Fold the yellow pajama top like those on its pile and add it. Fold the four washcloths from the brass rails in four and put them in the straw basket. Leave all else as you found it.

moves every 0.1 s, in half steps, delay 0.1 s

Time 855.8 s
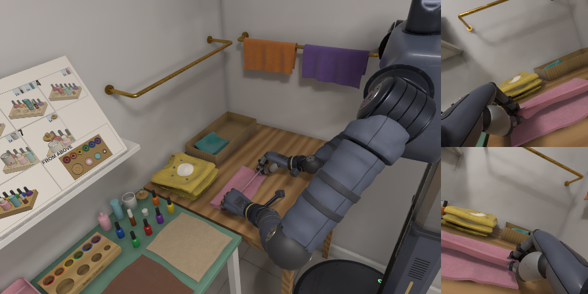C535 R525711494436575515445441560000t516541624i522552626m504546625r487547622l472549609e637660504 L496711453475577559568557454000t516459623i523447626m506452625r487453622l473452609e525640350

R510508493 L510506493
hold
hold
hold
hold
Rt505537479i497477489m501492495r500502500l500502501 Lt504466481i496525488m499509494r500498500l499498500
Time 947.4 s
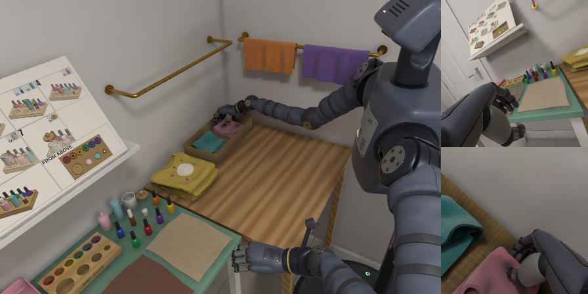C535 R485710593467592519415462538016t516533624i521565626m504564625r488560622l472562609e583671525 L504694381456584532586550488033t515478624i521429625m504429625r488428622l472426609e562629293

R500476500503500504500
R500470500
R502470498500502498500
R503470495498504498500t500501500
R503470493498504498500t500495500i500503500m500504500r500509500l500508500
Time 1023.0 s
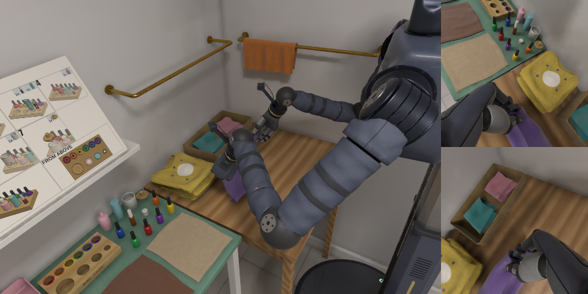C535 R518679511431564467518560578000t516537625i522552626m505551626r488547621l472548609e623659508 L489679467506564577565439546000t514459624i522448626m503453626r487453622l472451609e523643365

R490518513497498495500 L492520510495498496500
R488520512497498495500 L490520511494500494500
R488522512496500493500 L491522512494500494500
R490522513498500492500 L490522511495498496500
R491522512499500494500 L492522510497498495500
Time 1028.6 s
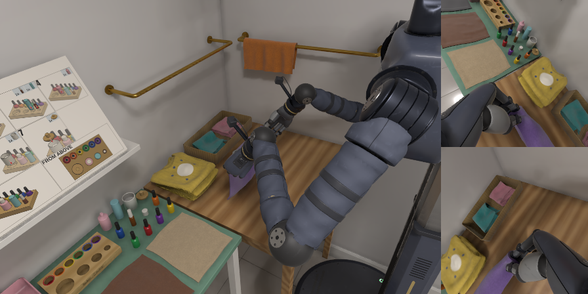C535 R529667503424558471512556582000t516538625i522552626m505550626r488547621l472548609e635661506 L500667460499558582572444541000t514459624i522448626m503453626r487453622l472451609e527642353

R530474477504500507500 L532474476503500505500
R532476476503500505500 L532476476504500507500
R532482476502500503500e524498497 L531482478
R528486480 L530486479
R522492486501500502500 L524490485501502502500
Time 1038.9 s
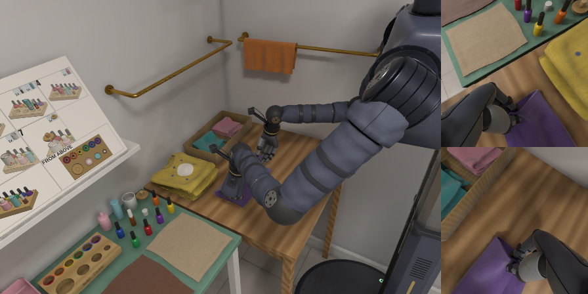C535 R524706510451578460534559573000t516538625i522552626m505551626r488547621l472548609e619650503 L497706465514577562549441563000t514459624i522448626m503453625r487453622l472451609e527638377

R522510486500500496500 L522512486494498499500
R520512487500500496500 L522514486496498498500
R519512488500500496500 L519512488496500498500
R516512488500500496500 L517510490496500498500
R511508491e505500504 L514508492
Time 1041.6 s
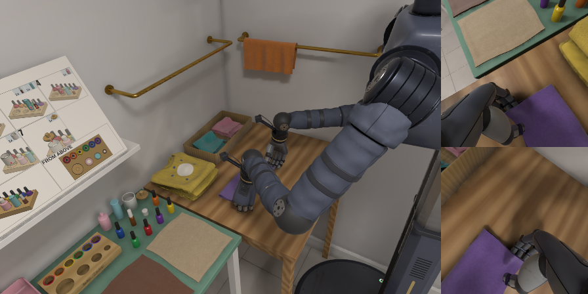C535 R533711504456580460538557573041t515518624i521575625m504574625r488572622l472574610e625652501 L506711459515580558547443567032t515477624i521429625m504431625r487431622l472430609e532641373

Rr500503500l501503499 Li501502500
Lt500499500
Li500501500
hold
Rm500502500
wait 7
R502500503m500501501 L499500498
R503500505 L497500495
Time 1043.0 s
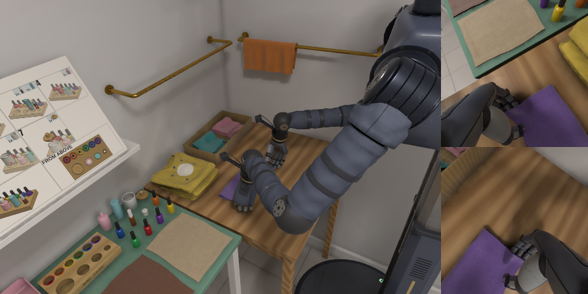C535 R533711504456580460538557573042t515518624i521576625m504575625r488576622l473578609e625652501 L506711459515580558547443567031t515476624i521431625m504430625r487430621l472428609e532641373

R505500509 L495500491
R508500509 L494498490
R510498513 L493498488
R508498514 L492498486
R508498514 L492498486e491492489
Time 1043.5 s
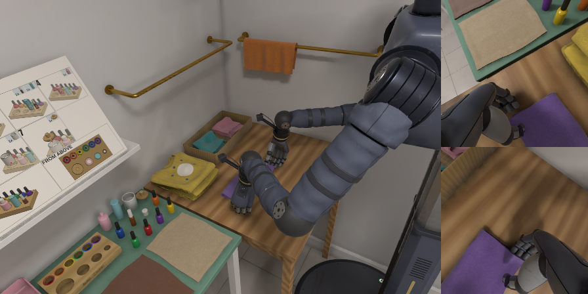C535 R535711507456580460538557573042t515518624i521576625m504575626r488576622l473578609e627652502 L504711456515580558547443567031t515476624i521431625m504430625r487430621l472428609e532641371

R508498514 L490498487
R508496514m500500499 L490498487
R507496512m500499499 L492496486
R507494512 L493494485
R507494512 L493494485
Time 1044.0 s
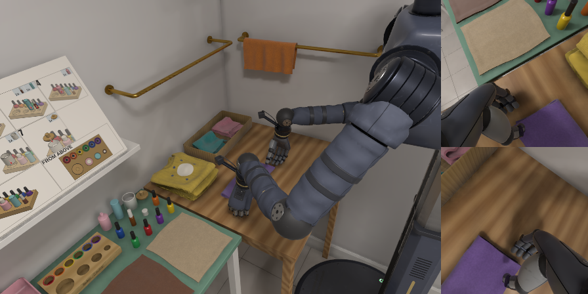C535 R537710510456580460538557573042t515518624i521576625m504576625r488576622l473578609e629651504 L502710453515580558547443567031t515476624i521431625m504430625r487430621l472428609e530639368

R507492512 L493494485
R507492512 L493494488
R507492512 L494492487
R505492511 L495492489
R502492508 L496494490
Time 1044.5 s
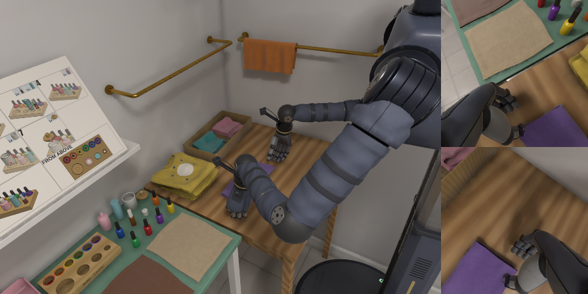C535 R539708513456580460538557573042t515518624i521576625m504575625r488576622l473578609e631651505 L500709450515580558547443567031t515476624i521431625m504430625r487430621l472428609e529638364

R501494506 L497496495
L498498497
hold
hold
hold
R498498501502500499500 L498496497
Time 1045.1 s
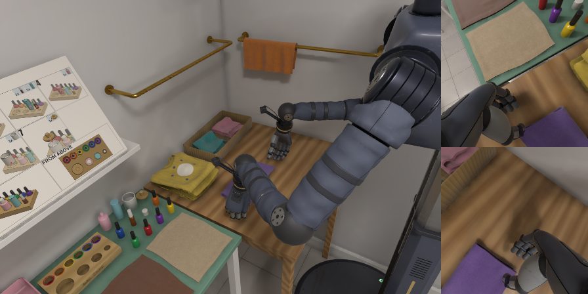C535 R539707514456580460538557573042t515518624i521576625m504575625r488576622l473578609e631650506 L500708448515580558547443567031t515476624i521431625m504430625r487430621l472428609e529637363

R497494502502500496500 L496492493
R492490502506500494500 L495488489
R489490502507502493500 L493484485
R488490503509502492500 L493482481
R488490503511502491500 L492480479
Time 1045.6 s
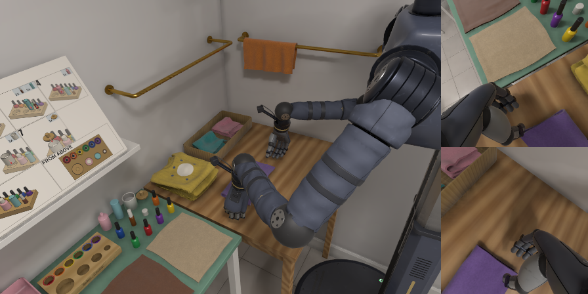C535 R537705515459584464541552575042t515518624i521576625m504575625r488576622l473578609e628650506 L498705445515580558547443567031t515476624i521431625m504430625r487430621l472428609e529636361

R487490501510502489500 L494480478
R487490501510502489500 L494478478
R488492500511502491500 L494480478
R490496499511502491500 L496480479e493484476
R490498499511502491500 L498480478502502503500
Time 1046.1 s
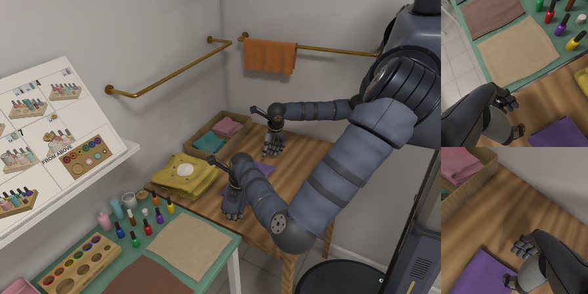C535 R535704516466590472546542579042t515518624i521576625m504575625r488576622l473578609e620650506 L497700440515580558547443567030t515476624i521431625m504430625r487430621l472428609e528634355

R489498497511502491500 L497480476504500507500
R488500496511502491500 L500480477505500509500
R488502496509502492500 L501480476506500510500
R487502494509502492500 L500480474507500512500
R489504493511502491500 L500482474507500512500
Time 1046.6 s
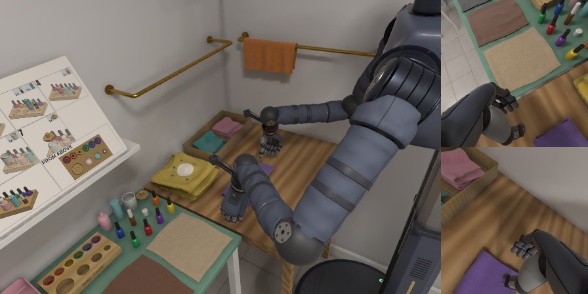C535 R532704516473595483550529581042t515518624i521576625m504575625r488576622l473578609e613649504 L496694433509578561551443565030t515476624i521431625m504430625r487430621l472428609e528630346

R489504490512502493500 L501482476507500512500
R488504491510502494500e474494495 L503482475507500512500
R489506490509502492500 L503480475506500510500
R491508494509502492500 L502480477506500510500
R493510493509502492500 L501480478507500512500
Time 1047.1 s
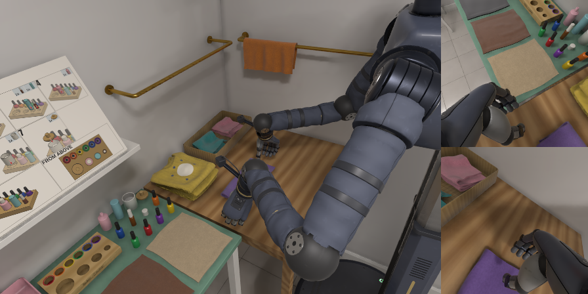C535 R529705514480598492554517583042t515518624i521576625m504575625r488576622l473578609e605647501 L496689427501575566557445561030t515476624i521431625m504430625r487430621l472428609e531625336

R493512493507500496500 L501480478507500512500
R496522493503500498500 L500480481508500509500
R499530494 L499480484506500510500
R498530497 L501482486505500509500
R500526500 L502486487
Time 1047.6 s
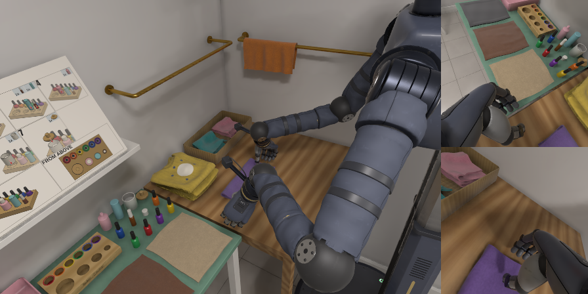C535 R528711512483599496554512583042t515518624i521576625m504575625r488576622l473578609e601647498 L496683422494571571562448558030t515476624i521431625m504430625r487430621l472428609e534620328

R500520500 L501492490501500502500
R500514500 L503496493501500502500
R500510500
R500508500
hold
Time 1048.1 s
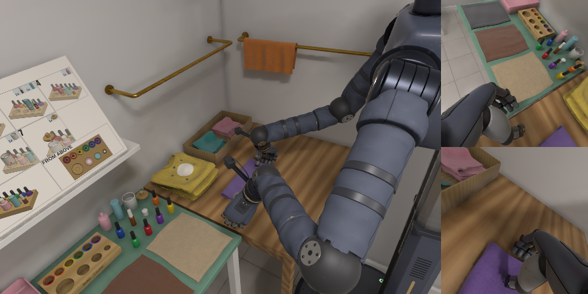C535 R528715512483599497554512583042t515518624i521576625m504575624r488576622l473578609e600647497 L496682420493569572563448557030t515476624i521431625m504430625r487430621l472428609e535618325

R500506500m500501501
hold
Rm500501502
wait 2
Rt500505500i500495500m500496501r500495500l500495500 L498500501
hold
Rt500505500i500495500m500496500r500495500l500495500
Rt500505500i500495500m500496500r500495500l500495500
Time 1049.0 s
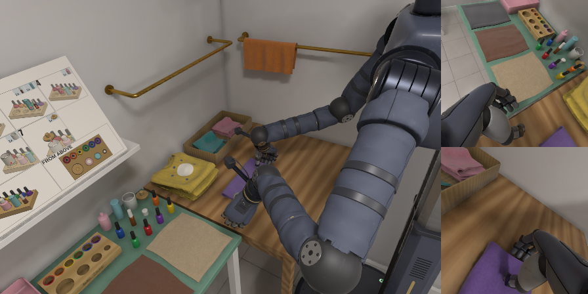C535 R528715512484599497555512583036t515521624i521572625m504572625r488572622l473574609e600647497 L496682420493569572563448557030t515476624i521431625m504430625r487430621l472428609e535618325

Ri500495500m500496501r500495500l500495500
Rt500505500i500495500r500494500l500495500
Rt500505500i500495500m500496501r500494500l500495500
Rt500506500i500495500m500496500r500494500l500495500
Rt500506500i500495500m500495500r500494500l500495500
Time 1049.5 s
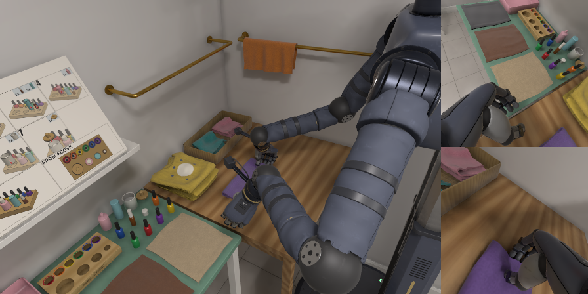C535 R527715512483599497554512583026t515525625i521565625m504567625r488565622l472567609e600647497 L496682420493569572563448557030t515476624i521431625m504430625r487430621l472428609e535618325

Rt500507499i500494499m500496500r500494500l500495500
Rt500503499i500494499m500496500r500494500l500495500
Ri500494500m500495500r500494500l500495500
Rr500494500l500495500
Ri500495500m500495500r500494499l500495500
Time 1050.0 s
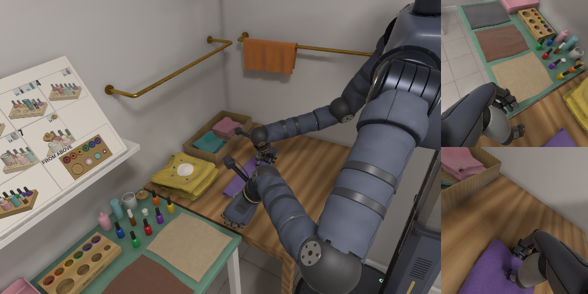C535 R527715512483598496554512583015t515529625i521557625m504560625r488554622l472558609e600647497 L496682420493569572563448557030t515476624i521431625m504430625r487430621l472428609e535618325

Ri500494500m500495500r500495499l500495500
Ri500494499m500495500l500495500
Ri500493498m500495500l500496500
Rm500495500
Rm500494500
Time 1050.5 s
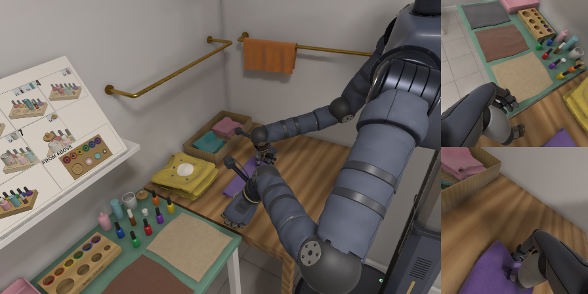C535 R527715512483598496554512583006t515528625i521547625m504553626r487547621l472550609e600647497 L496682420493569572563448557030t515476624i521431625m504430625r487430621l472428609e535618325

Rt500511498i500497499m500498499
Rt502528491i499489495m501494496
Rt505542481i497481490m501490493
Rt505544477i498478487m501489493
R503504501
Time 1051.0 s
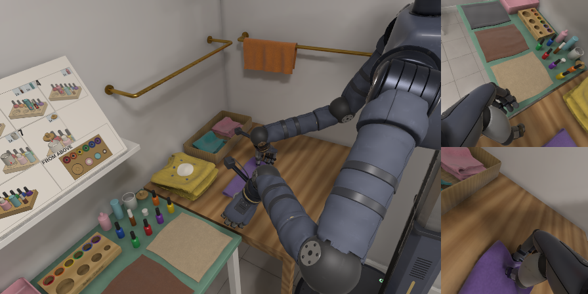C535 R527715512483598496554513583001t515531624i519546624m505548625r488547621l472549609e600647497 L496682420493569572563448557030t515476624i521431625m504430625r487430621l472428609e535618325

Rm501490495
Rt505541478i497477487
hold
R501506502
hold
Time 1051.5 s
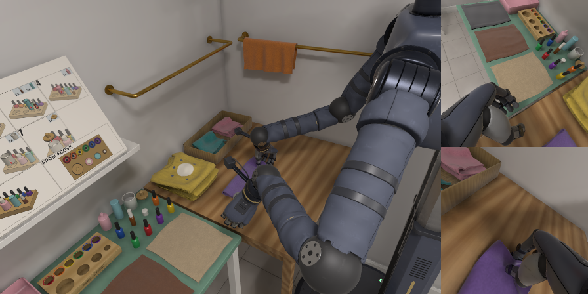C535 R527715512483598496554512583000t516534624i521548625m507548624r488547621l472549609e600647496 L496682420493569572563448557030t515476624i521431625m504430625r487430621l472428609e535618325

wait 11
R501504502
R501500502
R500496500
R500492500
R499488498
R501486497
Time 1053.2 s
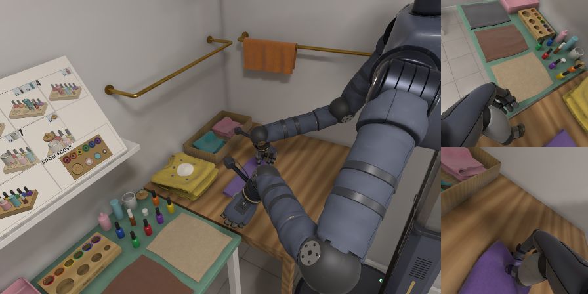C535 R527715512483599496554512583000t517535624i521548625m507548624r488547621l472549609e600647497 L496682420493569572563448557030t515476624i521431625m504430625r487430621l472428609e535618325

R501486497
R499486498
R497490499
R500492500
hold
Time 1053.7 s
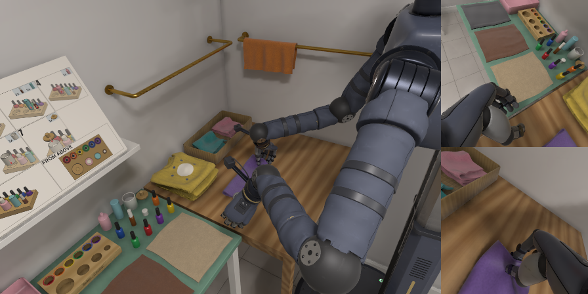C535 R527711511483599496554512583000t517535624i521548625m507548624r488547621l472549609e600647497 L496682420493569572563448557030t515476624i521431625m504430625r487430621l472428609e535618325

hold
hold
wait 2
R500496500
R500492500499500503500
R500486500498500504500
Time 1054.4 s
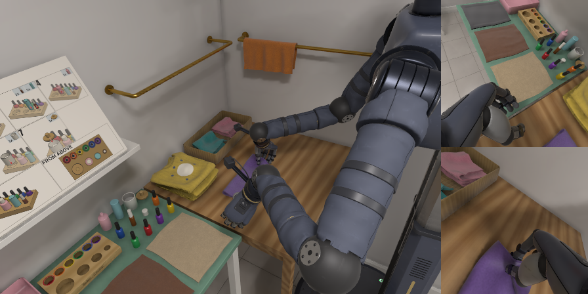C535 R527710511483599496554512583000t517535624i521548625m507548624r488547621l472549609e600647497 L496682420493570572563448557030t515476624i521431625m504430625r487430621l472428609e535618325

R499482498498500504500
R498480497496498505500
R498480497496498505500
R497482495498500504500e505498509
R496482493498500504500
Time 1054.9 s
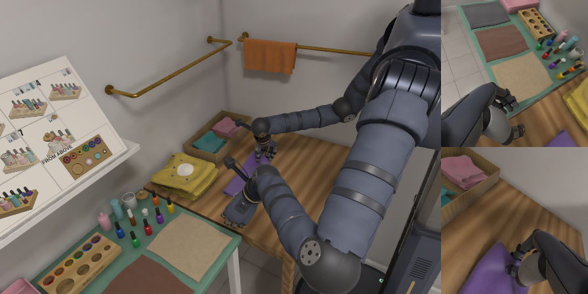C535 R526705510479598493553517583000t517535624i521548625m507548624r488547621l472549609e603648498 L496682420493569572563448557030t515476624i521431625m504430625r487430621l472428609e535618325

R495482491
R494484490497500502500
R491486485
R490486483498498504500
R490486483498498504500
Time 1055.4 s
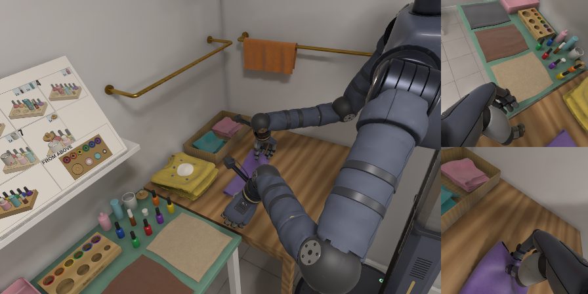C535 R525701508477597491553520583000t517535624i521548625m507547624r488547621l472549609e602647498 L496682420493569572563448557030t515476624i521431625m504430625r487430621l472428609e535618325

R490488483
R488490481497500502500
R488492481
R492494484499500503500
R494496490499500503500
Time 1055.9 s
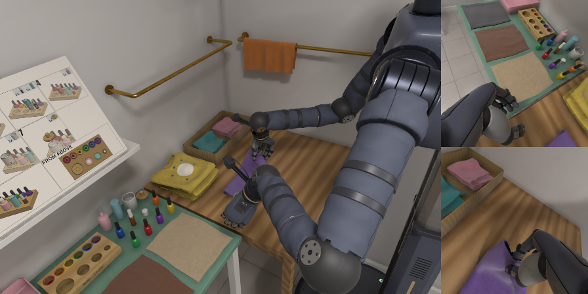C535 R522698503475596489552523582000t517535624i521548625m507547624r488547621l472549609e600647496 L496682420493570572563448557030t515476624i521431625m504430625r487430621l472428609e535618325

hold
hold
hold
hold
R500500496
R496498490498500501500
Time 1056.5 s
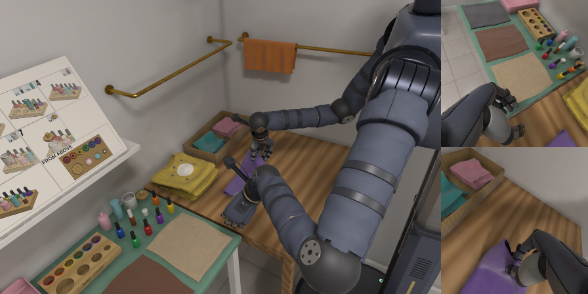C535 R521698501474596489551524582000t517535624i521548625m507547624r488547621l472549609e600647495 L496682420493569572563448557030t515476624i521431625m504430625r487430621l472428609e535618325

R493498485497498502500
R490496483498498504500
R487498480498500504500
R486498478496500505500
R486498478496498505500
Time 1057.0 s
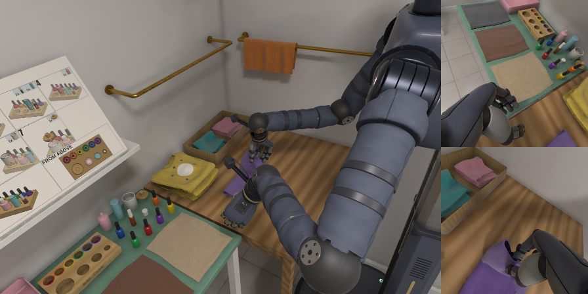C535 R519697498472595487550526582000t517535624i521548625m507547624r488547621l472549609e599647493 L496682420493569572563448557030t515476624i521431625m504430625r487430621l472428609e535618325

R489500479496498505500
R489502479496500505500
R487504480496500505500e493498497
R487508480496498505500e491496501
R488512481e492496502
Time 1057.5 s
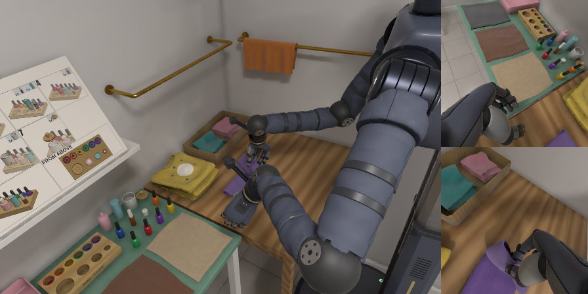C535 R515697491468593483549532582000t517535624i521548625m507547624r488547621l472549609e597647490 L496682420493569572563448557030t515476624i521431625m504430625r487430621l472428609e535618325

R490516480495500503500e491496501
R488516481496500505500e494496501
R488516481496498505500e494496501
R488516481496498505500e492496502
R490516483e491496501
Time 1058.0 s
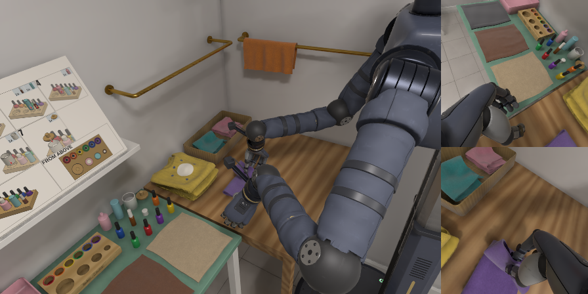C535 R512701487465592480547535581000t517535624i521548625m507547624r488547621l472549609e595646491 L496682420493569572563448557030t515476624i521431625m504430625r487430621l472428609e535618325

R492518484e491496501
R491518485498500504500e491496501
R491518485e491494501
R492518486e491494501
R494516490498498501500e491496501
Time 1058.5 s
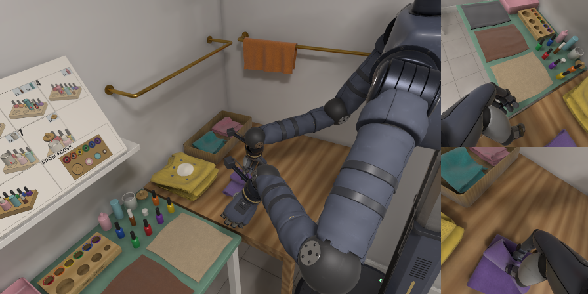C535 R509706482463590478545538580000t517535624i521548625m507547624r488547621l472549609e593644491 L496682420493569572563448557030t515476624i521431625m504430625r487430621l472428609e535618325

R495514491e493496504
R497510495499500503500e494494506
hold
hold
R500500500
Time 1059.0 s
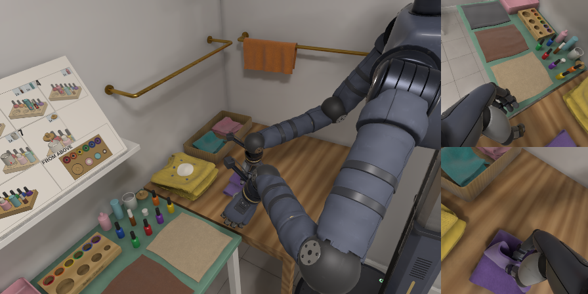C535 R508709480461589477544540580000t517535624i521548625m507547624r488547621l472549609e591643492 L496682420493569572563448557030t515476624i521431625m504430625r487430621l472428609e535618325

hold
Rt504540479i497477488
R500498500t502529487i498488494m497498498r499507501l499506501
Rt499505498i500509501m498512501r500514501l498515501e496496509
Rt498487501i501525502m499525502r500522501l500522500
Rt498482501i498525501m499521501r501517500l502520499
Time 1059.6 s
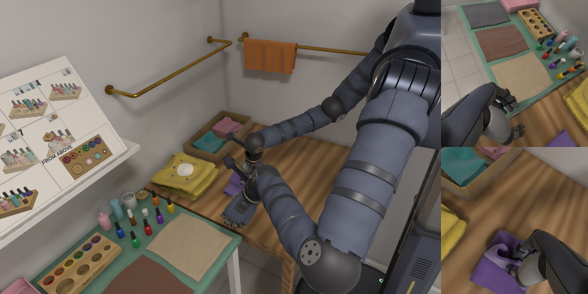C535 R508709480461589477544540580002t516536623i523552626m505555625r487557622l470560610e591643492 L496682420493569572563448557030t515476624i521431625m504430625r487430621l472428609e535618325

R499498498i498520499m499516500r501513499l502512499
R497498495t500494500i498509499r501513499l501505499e493494507
R497498495i499505499m499506500r500512499l500502500e489492509
R497498495r500509500e489492509
R497498495i500501499e490494506
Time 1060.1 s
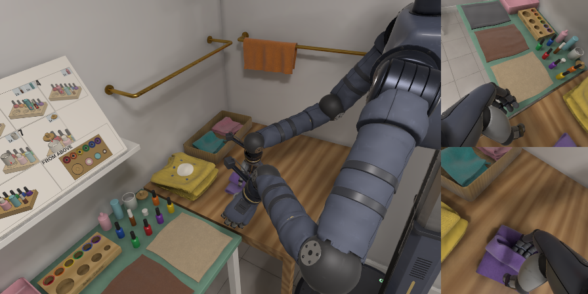C535 R507708479461589477544540580042t515519625i520576625m504576625r488578620l472577609e589642494 L496682420493569572563448557030t515476624i521431625m504430625r487430621l472428609e535618325

R497498495i500499500e491494505
R497498495m500499500r499501501
R496498493i501498501m500498500r499499501
R496498493r499498501
R494498494m500498500r500497500e490492504
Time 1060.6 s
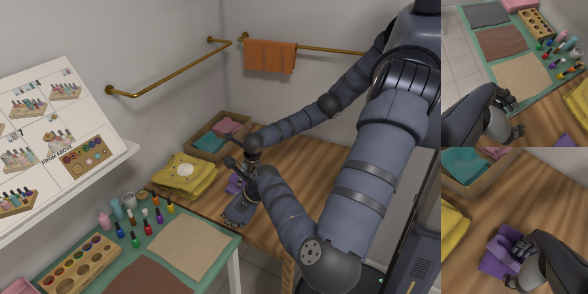C535 R506708477461589477544540580042t515519625i521576625m504577625r488580621l472577609e587640494 L496682420493569572563448557030t515476624i521431625m504430625r487430621l472428609e535618325

R494496494i500499500r500497500e488490507
R497496495r500497500e488490507
R499498494e491492505
R497498495r500498500e490492504
R498498497e492496502
